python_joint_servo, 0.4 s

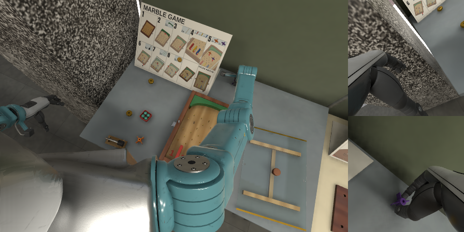R joints 40 34 -8 35 24 -39 15, 544 -576 21, 0 0 -100, 83 -56 0, 8, tips 15 31 125, 15 63 126, 6 44 74. L joints 5 56 -28 131 29 -63 33, 371 241 127, 0 0 -100, -95 32 0, 96, tips 15 12 123, 21 -106 124, 4 -106 125. Torso joints 395. Base. Camera 41 -207 808, 39 -4 -92, -8 -100 1
right.servo_j([0.695, 0.597, -0.136, 0.610, 0.411, -0.685, 0.270])
right.gripper.move(0.008)
right.move_thumb(0.015, 0.031, 0.125)
right.move_index(0.015, 0.063, 0.126)
right.move_middle(0.006, 0.044, 0.074)
left.servo_j([0.093, 0.969, -0.484, 2.283, 0.508, -1.108, 0.574])
left.gripper.move(0.096)
left.move_thumb(0.015, 0.012, 0.123)
left.move_index(0.021, -0.106, 0.124)
left.move_middle(0.004, -0.106, 0.125)
torso.move(0.395)
base.move(0.000, 0.000, 0.000)

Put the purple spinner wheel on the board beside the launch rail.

right.servo_j([0.696, 0.597, -0.136, 0.609, 0.411, -0.684, 0.270])
right.gripper.move(0.000)
right.move_thumb(0.015, 0.035, 0.125)
right.move_index(0.016, 0.055, 0.126)
right.move_middle(0.006, 0.044, 0.075)
